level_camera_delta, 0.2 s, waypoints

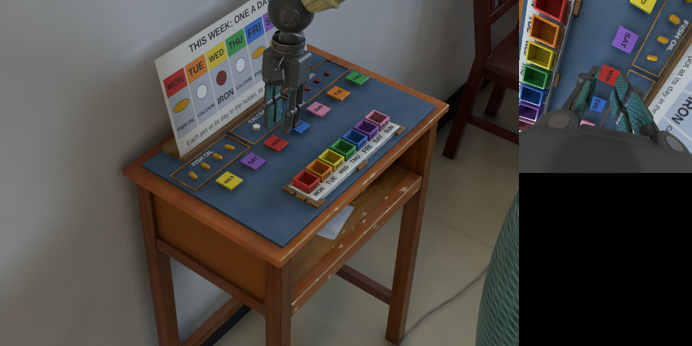R 32 1056 1353, -7 99 -14, -85 1 53, 29. Camera 1929, -1 66 75, 100 1 0

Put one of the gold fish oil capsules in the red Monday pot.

R449500486496497504500
